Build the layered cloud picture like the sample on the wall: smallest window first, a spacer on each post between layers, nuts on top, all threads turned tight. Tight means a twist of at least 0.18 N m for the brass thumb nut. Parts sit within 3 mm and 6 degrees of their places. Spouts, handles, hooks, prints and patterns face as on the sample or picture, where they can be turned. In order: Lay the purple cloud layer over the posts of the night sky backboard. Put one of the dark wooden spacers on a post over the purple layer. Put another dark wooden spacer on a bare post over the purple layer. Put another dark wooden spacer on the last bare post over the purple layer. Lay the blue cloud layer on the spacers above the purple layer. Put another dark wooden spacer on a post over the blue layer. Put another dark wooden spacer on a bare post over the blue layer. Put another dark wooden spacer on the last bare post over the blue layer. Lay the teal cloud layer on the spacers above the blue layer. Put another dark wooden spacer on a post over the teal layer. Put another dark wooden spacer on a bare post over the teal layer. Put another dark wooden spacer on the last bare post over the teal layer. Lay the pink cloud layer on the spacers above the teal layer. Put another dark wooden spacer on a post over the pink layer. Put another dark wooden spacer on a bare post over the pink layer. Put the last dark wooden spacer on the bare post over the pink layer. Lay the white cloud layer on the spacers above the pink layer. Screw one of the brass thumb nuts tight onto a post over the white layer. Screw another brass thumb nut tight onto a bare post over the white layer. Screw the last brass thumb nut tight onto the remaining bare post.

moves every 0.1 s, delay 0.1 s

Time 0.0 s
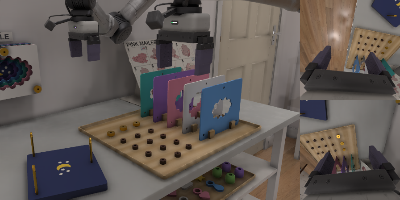C517 R451534483500600500433500574094e468515558 L519527403500600500433500574094e601489402

hold
R500498500 L500498500
R500493500e500493500 L500494500e500494500
R500487500e500486500 L500487500e500486500
R500481499e500480500 L500481500e500480500
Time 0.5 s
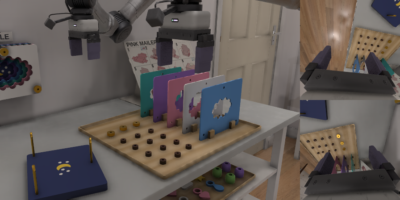C517 R451532483500600500433500574094e468514558 L519525403500600500433500574094e601488402

R500476500e500478499 L500476500e500478500
R500472500e499477499 L500473500e499476499
R500475500e499478499 L500475500e499477499
R500479500e500479500 L500478500e500479500
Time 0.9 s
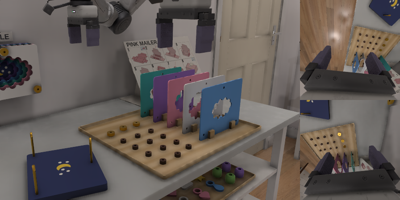C517 R451521483500600500433500574094e467505558 L519515403500600500433500574094e601479402

R500480500e500479500 L500479500e500479500
R500480500e500479500 L500480500e500480500
R500480500e500479500 L500480500e500480500
R500479500e500479500 L500479500e500479500
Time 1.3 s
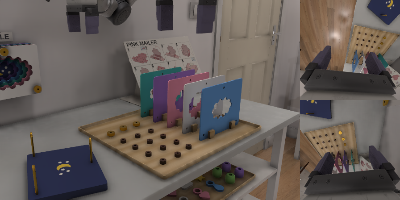C517 R451513483500600500433500574094e467496558 L519506403500600500433500574094e601470402

R500479500e500479500 L500479500e500479500
R500480500e500480500 L500480500e500480500
R500481500e501480500 L500481500e500480500
R500480500e501479500 L500480500e500479500
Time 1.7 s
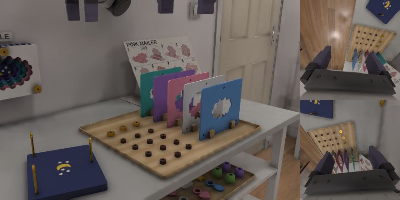C517 R451503483500600500433500574094e467485558 L519497404500600500433500574094e601459402

R500479500e500478500 L500479500e500478500
R500480500e500479501 L500480500e500479500
R500484500e501480501 L500484500e500481501
R500490500e501486501 L500490500e500487501
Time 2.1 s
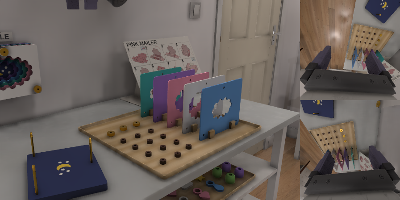C517 R451495483500600500433500574094e468477558 L519488403500600500432500574094e601450402

hold
hold
hold
hold
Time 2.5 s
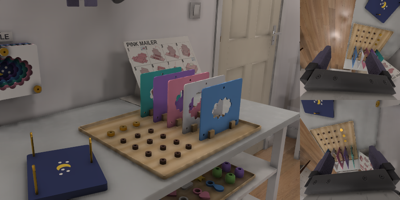C517 R451495483500600500433500574094e468475558 L519488404500600500433500574094e601449402

hold
R501500500
R507504498
R519511494501500501500
R534520490503501501500e510508494
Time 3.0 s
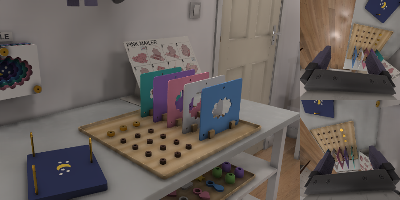C517 R453496482500600500433500574094e469477557 L519488404500600500433500574094e601449402

R550529487504501501500e514511493
R565535487503501502500e520515492
R579537489502500502500e525518491
R589537492e528519491
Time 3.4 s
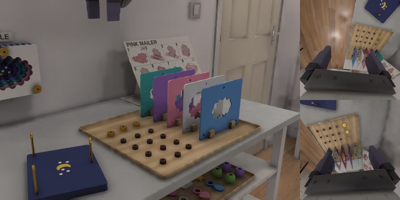C517 R471506478498600505434495575094e474481555 L519487403500600500433500574094e601449402

R595535497500500501500e531519491
R597530503e532518492
R595524509498499499500e531516493
R587518513497499498500e529514495
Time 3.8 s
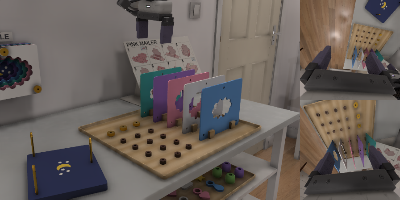C517 R510520477495600505434493575094e487488551 L519487403500600500433500574094e601449402

R577512515497499497500e526511496
R562507514497500497500e521508497
R545504512498500497500e515506498
R526502508e509504499
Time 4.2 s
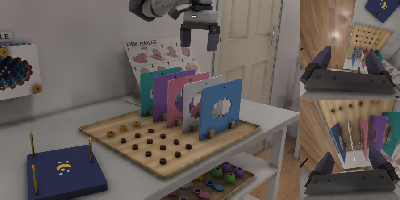C517 R542526483498600501433498574094e498493549 L519487403500600500433500574094e601449402

R510501503
hold
R500500500
hold
